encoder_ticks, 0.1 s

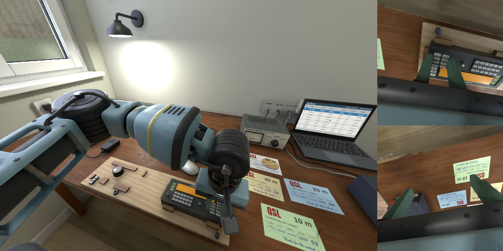R joints 143 68 -81 122 -71 107 -122, 412 -317 193, 0 0 -100, 0 100 0, 110. L joints 136 16 -97 110 -83 83 -88, 429 11 61, 1 0 -100, 2 100 0, 29. Torso joints 265. Base. Camera 241 28 437, 80 26 -53, 31 -95 0
3673,2816,1127,3436,1244,3267,659,110,3591,2234,943,3299,1105,2989,1041,29,265,0,0,2048

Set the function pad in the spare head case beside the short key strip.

3673,2816,1127,3436,1244,3267,659,110,3590,2234,942,3300,1103,2988,1047,26,265,0,0,2048
